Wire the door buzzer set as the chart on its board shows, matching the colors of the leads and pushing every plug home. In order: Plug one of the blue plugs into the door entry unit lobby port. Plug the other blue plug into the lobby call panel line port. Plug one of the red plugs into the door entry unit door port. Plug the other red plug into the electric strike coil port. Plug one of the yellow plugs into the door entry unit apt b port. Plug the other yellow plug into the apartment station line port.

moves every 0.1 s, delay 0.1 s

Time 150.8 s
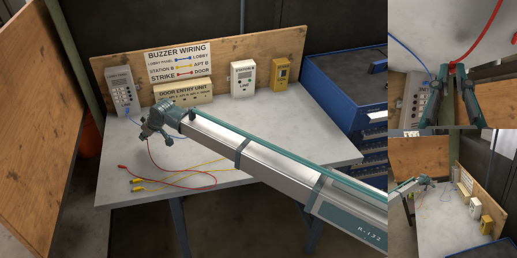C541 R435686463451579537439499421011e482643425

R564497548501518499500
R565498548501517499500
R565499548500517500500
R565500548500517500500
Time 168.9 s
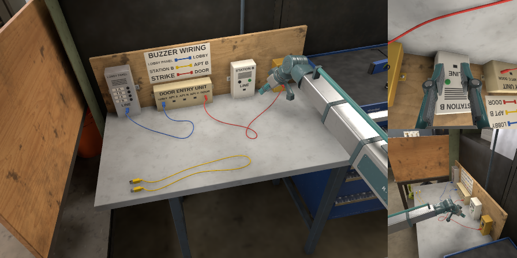C541 R561679514466579551417501444026e586637461

R432499445500481500500
R432499445500482500500
R432500445500483500500
R432500444499483501500
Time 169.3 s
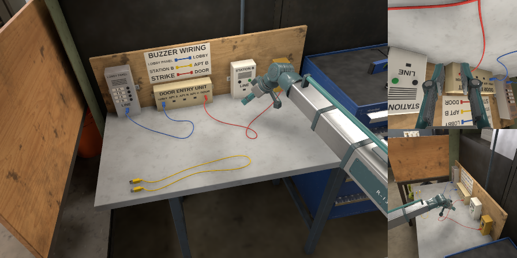C541 R539679497456579543431501428026e573637450

R433500444499484501500
R433500445500484500500
R433500445500484500500
R432501445500484500500
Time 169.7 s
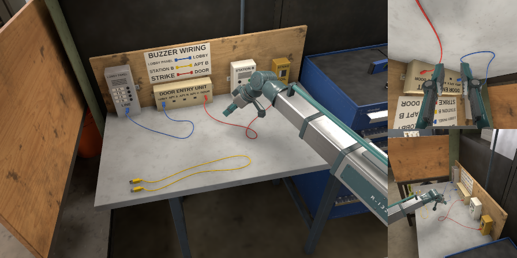C541 R517679480449579534445500417026e558637439

R432501445499483501500
R432502445499482501500
R433503445500481500500
R433503445500481500500
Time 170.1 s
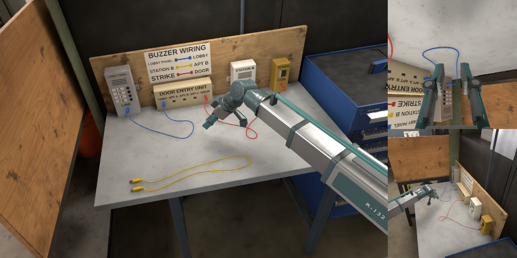C541 R495679463444579524461500408026e541637429

R433504445500480500500
R433504446499479500500
R433506446499478501500
R433507447500477501500
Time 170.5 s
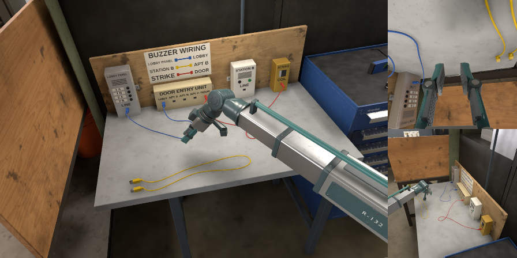C541 R474680446440579512481501402026e524638421

R434510448500476501500
R437513451500477500500
R442517456499478500500
R455518467500482500500
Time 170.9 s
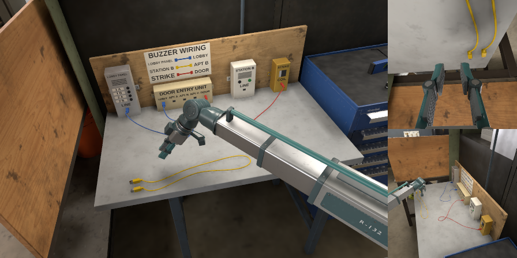C541 R452683430439579496507500400026e505640416

R469516478500487500500
R483511488
hold
hold
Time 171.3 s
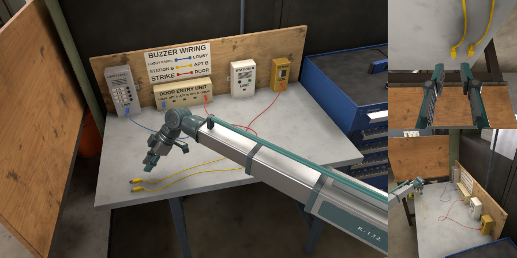C541 R440688422441579486523500403026e493645414

hold
hold
R495507499
R489515498499499500500
R482525496
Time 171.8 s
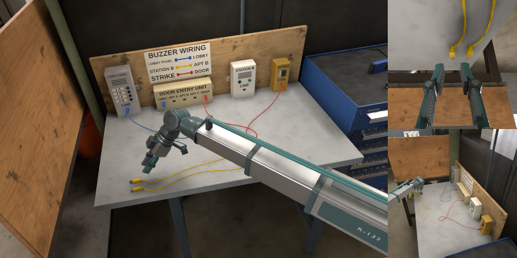C541 R439689421441579486524500403026e492645414

R478529495
R479529495500500500500
R482525495
R487518497
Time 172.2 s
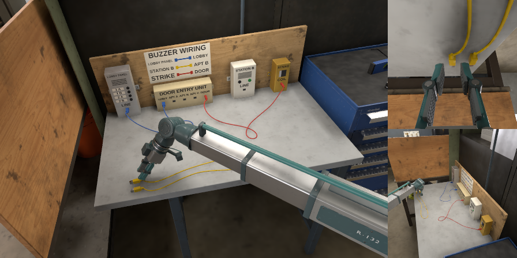C541 R433697420441579484525499403026e486653414

R492512498500500500474
R495506499
hold
R499501499
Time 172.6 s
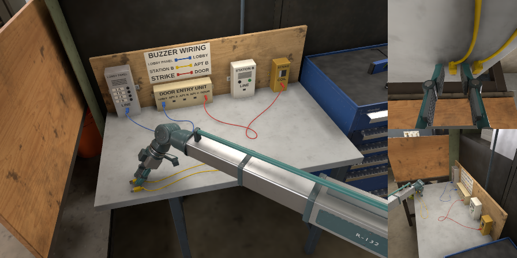C541 R429702419441579485525500403025e483657413

hold
hold
hold
hold
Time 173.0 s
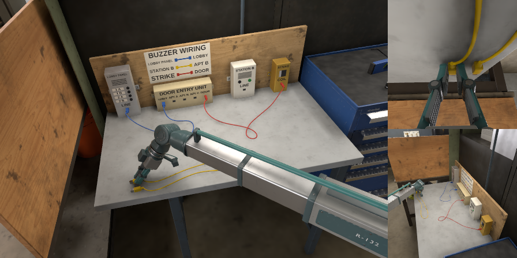C541 R429702419441579485525500403012e483657413

R501493501498502502500
R502486504495505504500
R505474511489510507500
R508467519483514510500
R513465528479518513500
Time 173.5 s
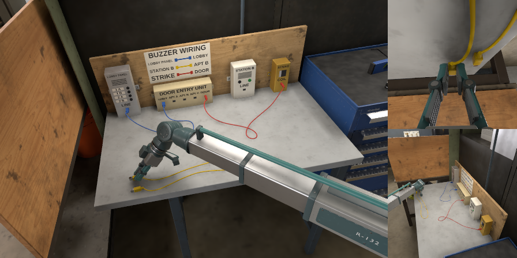C541 R430698421436575484518494402012e485655414

R517469535477520515500
R522475543476521516500
R525481548476521516500
R528487553477520515500
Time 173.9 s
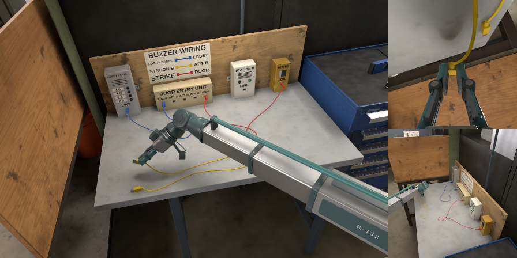C541 R435688432421559483500472404012e497654423

R530490556477520515500
R531493559478520514500
R533494561478520514500
R534496563479519513500
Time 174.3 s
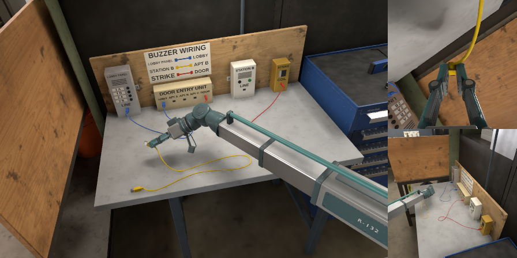C541 R445685449410541489487448416012e511659435

R535497565479519514500
R535498565479518514500
R535500565479519514500
R534502564478519514500
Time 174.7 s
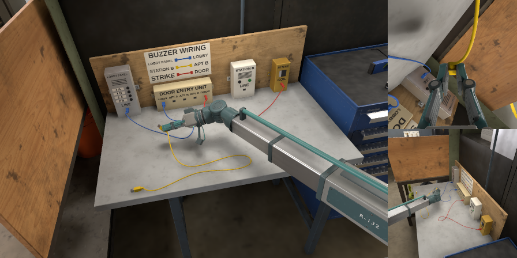C541 R457684469403525500481428434012e525666447

R533503562478520514500
R530506559477520515500
R528508557476521515500
R526511554476521515500
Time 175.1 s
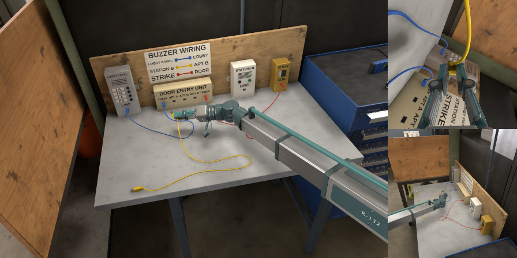C541 R467685489402511517482411458012e535674457

R523515551476521515500
R519520546477521514500
R515523541478520513500
R509522530482516511500
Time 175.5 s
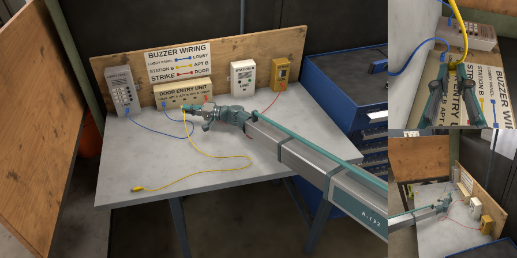C541 R475689505407502537492401485012e539683462

R505517520487512508500
R502511510
hold
R500502501
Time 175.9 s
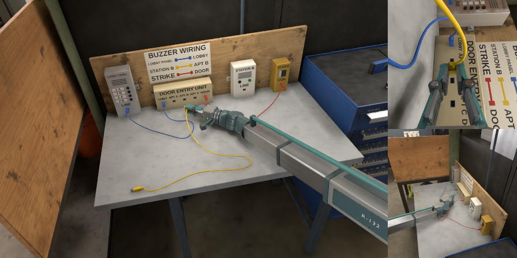C541 R477695511413500548500400500012e539689462

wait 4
R500499500
hold
hold
R499500508
R499501517
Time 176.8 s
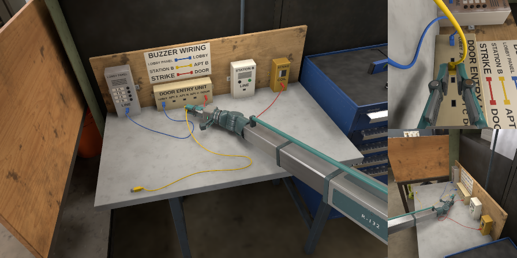C541 R477695511413500549500400500012e538690462

R498501525
R497501527
R496500524
R496500519
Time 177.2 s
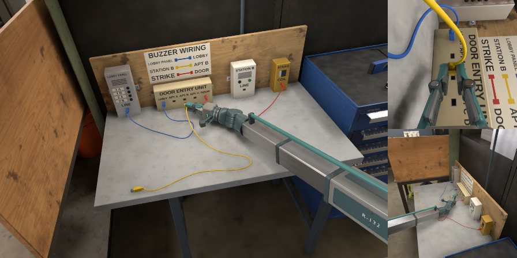C541 R476695518413500549500400500012e538690468

R497500515
R498500512
R498500513
R498500514
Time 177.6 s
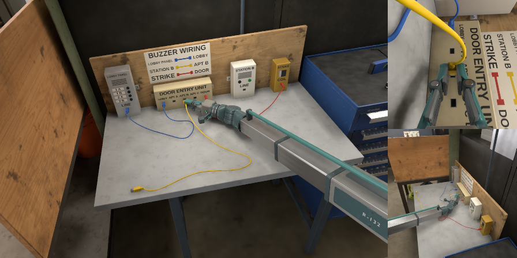C541 R475695523413500549500400500012e537690474

R497500517
R496500518
R497500515
hold
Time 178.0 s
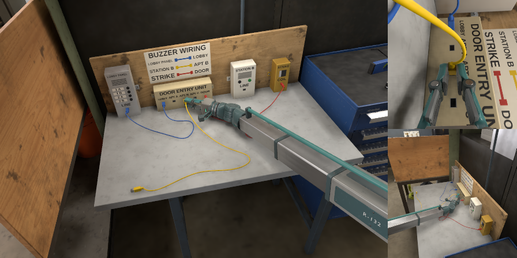C541 R475695526412501548500400500012e536690477

R498500505
R499500501
hold
R499500501
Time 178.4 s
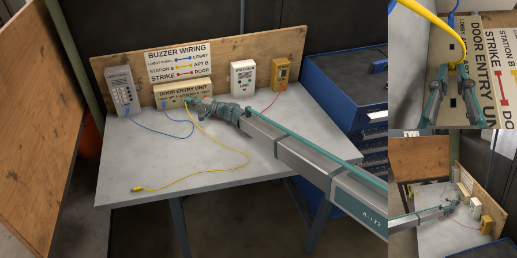C541 R475695527412501548499400500012e536690478

hold
hold
R500500500500500500500
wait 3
R500500500500500500514
hold
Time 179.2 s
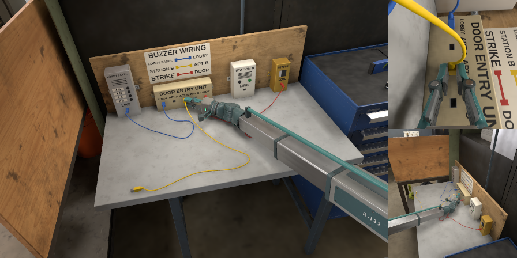C541 R475695527412500548500400500012e536690478

hold
hold
hold
hold
R506500497500501501500
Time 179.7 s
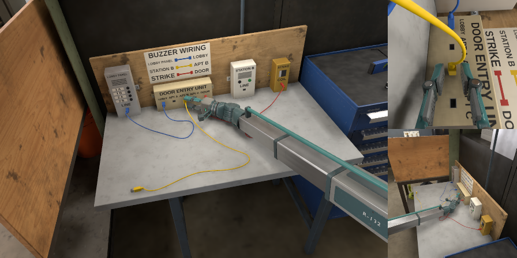C541 R475695527412501548500400500026e536690478

R512499494501500500500
R522496488504497498500
R529490482509493495500
R530477477515487491500
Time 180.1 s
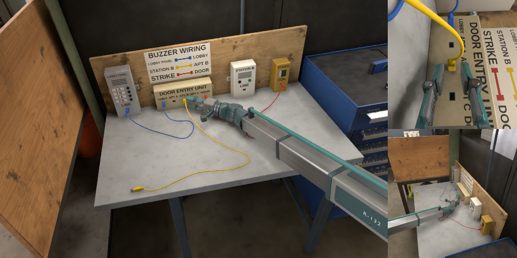C541 R479695524412500547499400498026e539690476

R525466472520483488500
R513461463522480486500
R498465453524479485500
R487474443524479485500
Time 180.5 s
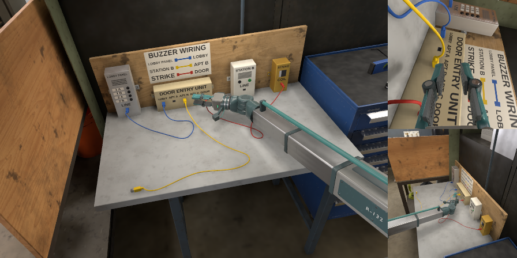C541 R486685515405504531488404477026e549681475

R480481436524479485500
R476487431523480486500
R473492428522480486500
R472495426521481486500
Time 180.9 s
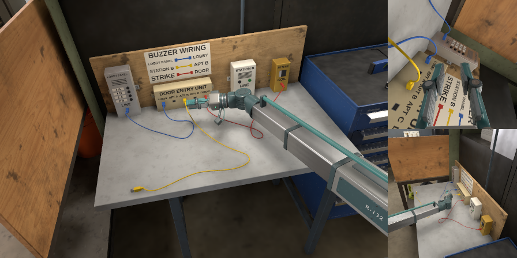C541 R479678495402515512481416449026e547669467

R472497424520481487500
R472499423520482487500
R471500423520482488500
R471500424520482488500
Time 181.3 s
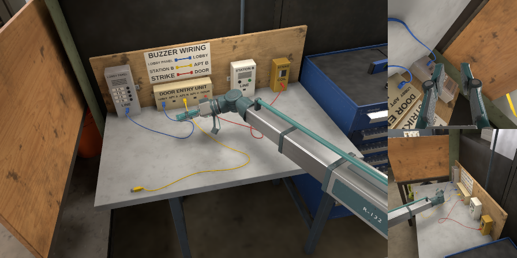C541 R470677471404529497482433428026e538661453

R471502425520482487500
R472503427520482487500
R472504429521481486500
R473506432522481486500
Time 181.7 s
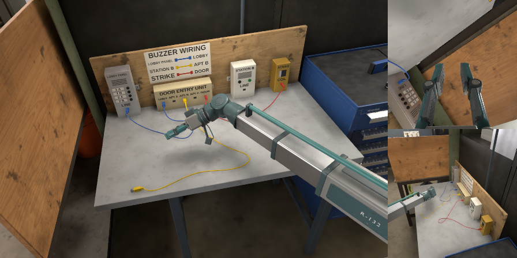C541 R460678447411544487489453413026e527654437

R473507434523480486500
R474509438523480486500
R474512441523479485500
R474516447523480485500
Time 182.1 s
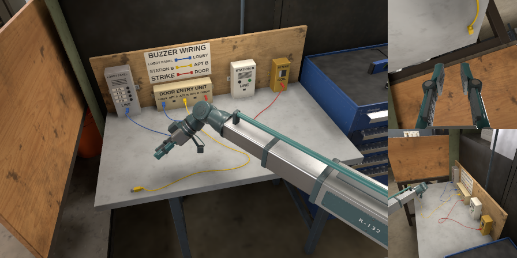C541 R451681427423562482504476403026e514647421

R476519454522481486500
R480520467517485489500
R486517480512489492500
R492512491507493495500
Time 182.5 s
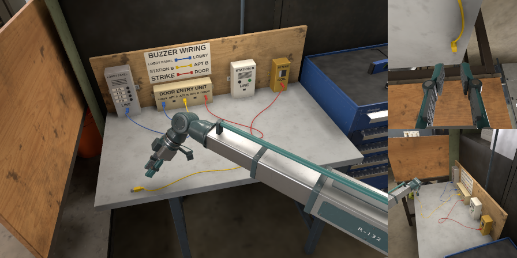C541 R443686413437576484521497402026e500644408

hold
hold
hold
hold
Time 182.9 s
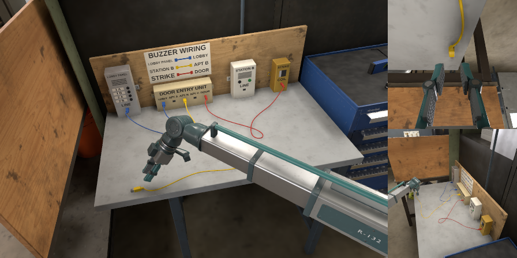C541 R442689411441579484525500403026e495645405

R495507499
R490515498
R483525496
R479530495500501500500
R479529495
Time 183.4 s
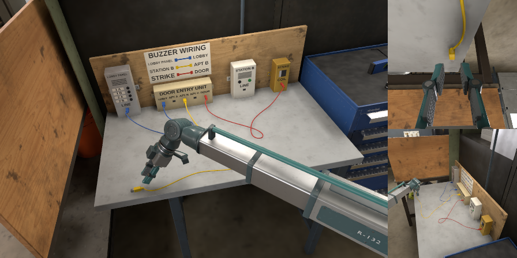C541 R439692411441579484525500403026e493648405

R482525495
R487518497
R491512497500500500474
R495507498
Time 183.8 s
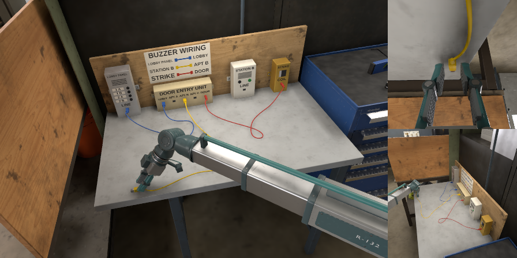C541 R433701410440579485524500403026e487655404

hold
hold
hold
hold
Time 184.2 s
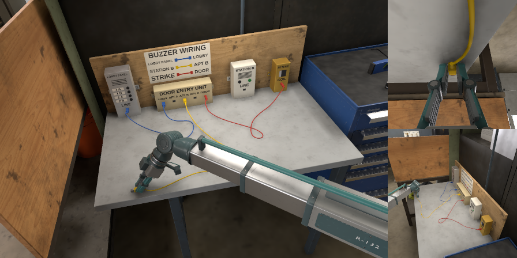C541 R432702409440579485525500403013e486657404

hold
hold
R501492502502502499500
R504483505505504497500
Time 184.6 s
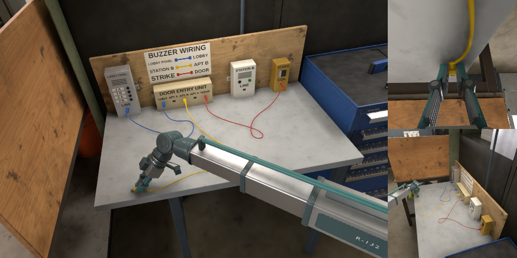C541 R432702409440579485525500403012e486657404

R513470514510509494500
R523462524515513491500
R535464536519517488500
R544471545521519487500
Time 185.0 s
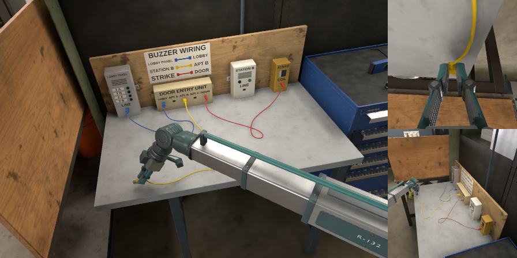C541 R436693414445584499516509402012e487649401

R551481552522519486500
R555488556522519486500
R557492557522519486500
R558494558521519486500
